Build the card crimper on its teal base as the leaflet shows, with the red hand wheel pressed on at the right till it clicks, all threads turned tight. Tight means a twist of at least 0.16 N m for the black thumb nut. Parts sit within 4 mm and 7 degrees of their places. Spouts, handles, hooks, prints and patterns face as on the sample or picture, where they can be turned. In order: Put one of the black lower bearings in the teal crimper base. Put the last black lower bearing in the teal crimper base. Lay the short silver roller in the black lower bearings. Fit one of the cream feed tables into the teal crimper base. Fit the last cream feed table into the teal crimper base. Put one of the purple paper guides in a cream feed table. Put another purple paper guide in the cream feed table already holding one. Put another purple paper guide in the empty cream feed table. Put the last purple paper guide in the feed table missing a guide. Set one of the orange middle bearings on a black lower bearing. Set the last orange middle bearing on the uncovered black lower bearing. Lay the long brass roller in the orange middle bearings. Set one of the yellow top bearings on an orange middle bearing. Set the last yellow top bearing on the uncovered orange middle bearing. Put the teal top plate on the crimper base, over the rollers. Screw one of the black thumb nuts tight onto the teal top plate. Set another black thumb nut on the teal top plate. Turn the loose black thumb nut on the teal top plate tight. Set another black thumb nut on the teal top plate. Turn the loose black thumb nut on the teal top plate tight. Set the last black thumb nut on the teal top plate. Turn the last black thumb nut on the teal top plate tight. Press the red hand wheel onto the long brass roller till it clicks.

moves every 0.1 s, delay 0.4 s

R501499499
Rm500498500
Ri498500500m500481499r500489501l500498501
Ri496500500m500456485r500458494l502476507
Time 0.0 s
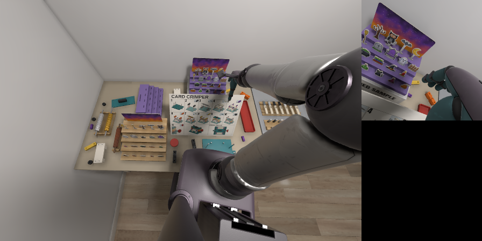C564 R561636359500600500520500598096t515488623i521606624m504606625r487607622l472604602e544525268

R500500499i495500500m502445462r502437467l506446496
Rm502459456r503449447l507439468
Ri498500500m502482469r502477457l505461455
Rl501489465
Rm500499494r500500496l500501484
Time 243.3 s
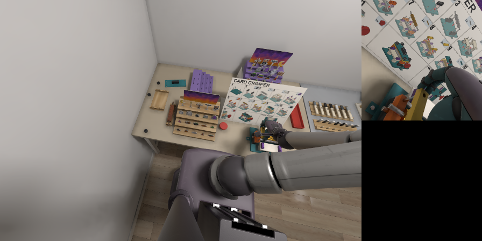C564 R620686319517599498520499598068t515503624i524585625m506585625r490543556l478542551e606553261

R498500501
hold
hold
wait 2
R499500499
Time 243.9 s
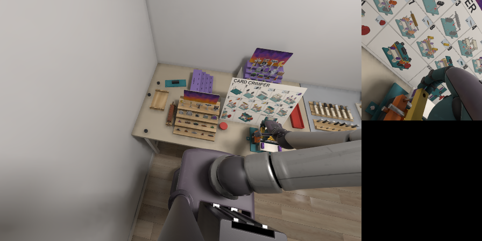C564 R620686320517599498520499598068t515503624i524585625m506585625r490543556l478542551e606553262

R499502499500500499500
R499504499
R499506499500500498500
R499506500
R499506500
R499506499
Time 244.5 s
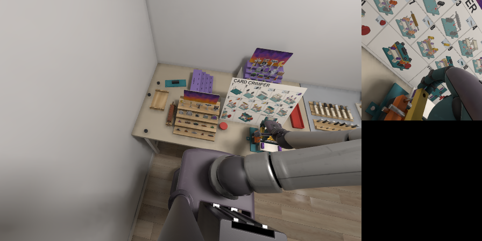C564 R620686320517598498520499598068t515503624i524585625m506585625r490543556l478542551e606553262

R499506499
R499506499
R499506500
R500506500t499514500
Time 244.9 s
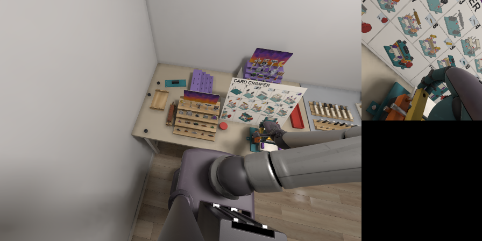C564 R620688320519598498520499598068t515503624i524585625m506585625r490543556l478542551e607554264

R500506500
R500506499
R499506499
R499505499
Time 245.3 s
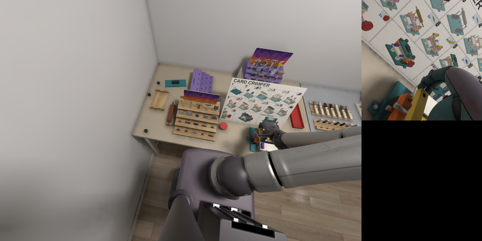C564 R620691320519598498520499598068t515503624i524585625m506585625r490543556l478542551e608556265

hold
Rt502514501m500494499
hold
R499500500
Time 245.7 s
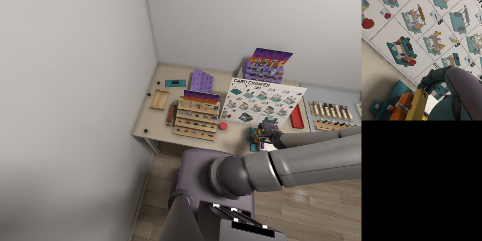C564 R620693320519598498520498598068t514503624i524585625m506585625r490543556l478542551e610558266

hold
hold
hold
R498499499
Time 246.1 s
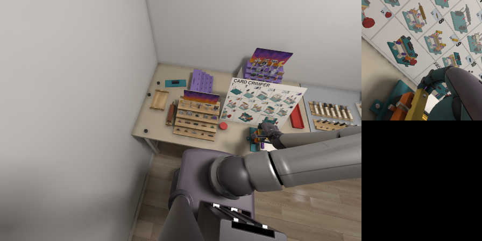C564 R620693320519598498520498598068t515502625i524584625m506585625r490543556l478542551e610558267

R498500499
R498502500
R499504500
R499505500
R499506499
R499506499
R499506499
R499506500
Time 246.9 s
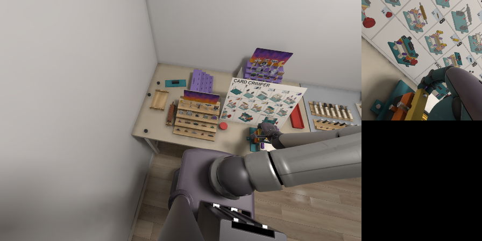C564 R620694320519598498520498598068t515502625i524584625m506585625r490543556l478542551e610559267

hold
R499503499
hold
hold
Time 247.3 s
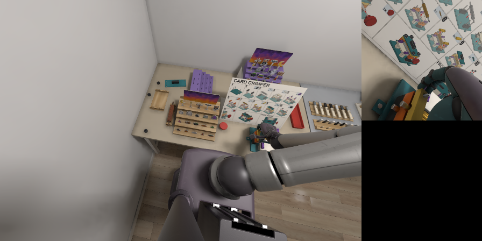C564 R620696320519598498520498598068t515502625i524584625m506585625r490543556l478542551e612561268

hold
Rt500507500i500496500m500497499
Rt501500500i500499500m500499500
Rt500498500i500502500m500502500
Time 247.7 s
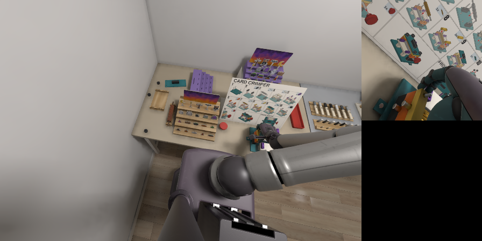C564 R620697320519598498520499598068t515502625i524584625m506585625r490543556l478542551e612562269

Rt500496500i500504500m500504500
Ri500504500m500504500
Ri500505500m500505500r500500501l500500501
R499499500t500502500i500506500m500506500r500500503
Rr500499504l501498505
Rr500498507l500499503
Rr500499504l501497504
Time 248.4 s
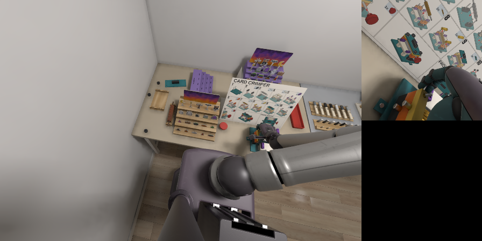C564 R620697320519598498520499598076t515498624i524588625m507588625r490543556l478542551e612562269

Rr499500503l501498503
Rr500500502
Rr500500502
Rl500501501
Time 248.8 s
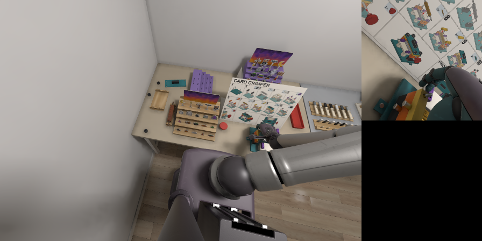C564 R620697320519598498520499598079t515500625i524594625m507594625r490541560l479540555e612562269

Rr500500501
R499497499
R499491499e495493495
R499479499e488482490
R499465499l500500501e478470484
R499450499e467459477
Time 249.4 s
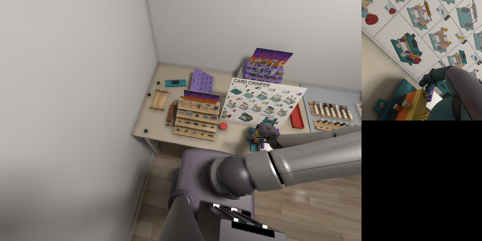C564 R620697320519598498520498598079t515500624i524594625m507594625r490541565l479539558e612562269

R499439500r500499501e458453469
R499432499e451452461
R499428499e448457454
R499430498e450465449
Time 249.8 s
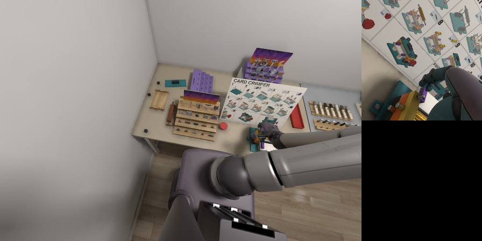C564 R619691320519598498520498598079t515500624i524594625m507594625r490541565l479539559e609558266

R499434498
R500444498
R500458498
R500472499
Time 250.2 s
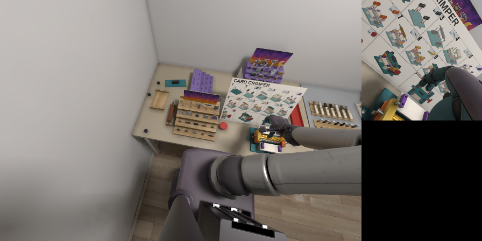C564 R620670320519598498520498598079t515500624i524594625m507594625r490540566l479539559e596543256

R500485500
hold
hold
hold
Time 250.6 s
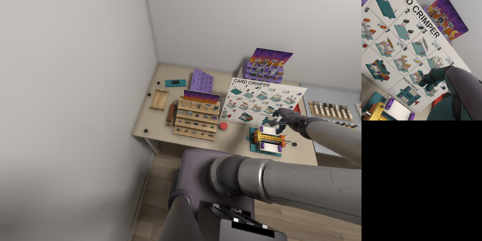C564 R620653320519598498520499598079t515500624i524594625m507594625r490540566l479539559e584537241

hold
hold
hold
R500500500
hold
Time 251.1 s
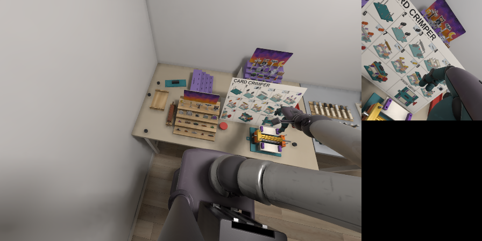C564 R620651320519598498520498598079t515500624i524594625m507594625r490540566l479539559e582537238

hold
B502498500
R499500500 B507491500
B514482500
B522472500
B529464500
B534457500
B538452501
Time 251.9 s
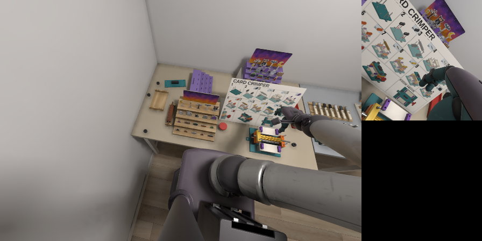C564 R620650320519598498520498598079t515500624i524594625m507594625r490540566l479539559e582537238

B541449501
B542448500
B542448500
R500500500 B540449500
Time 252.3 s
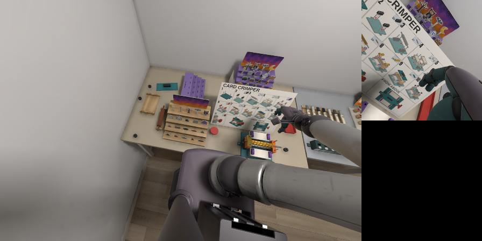C564 R620651320519598498520498598079t515500624i524594625m507594625r490540566l479539559e580537236

B537453500
B533459500
B528466500
B521474500
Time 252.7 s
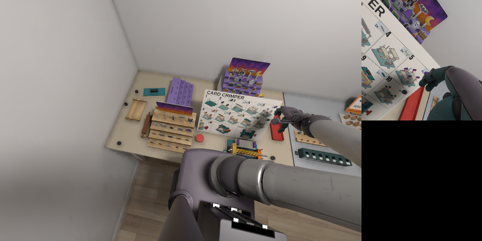C564 R620651320519598498520499598079t515500624i524594625m507594625r490540566l479539559e579537236

B513483500
R498499498500500499500 B506493500
hold
hold
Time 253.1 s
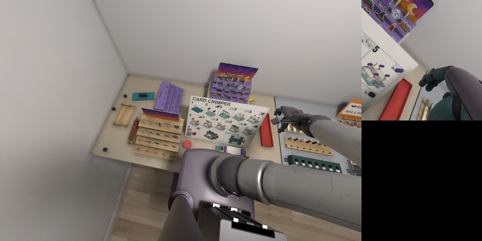C564 R619651320518598498520499598079t515500624i524594625m507594625r490540566l479539559e580537237

R499499500
hold
hold
hold
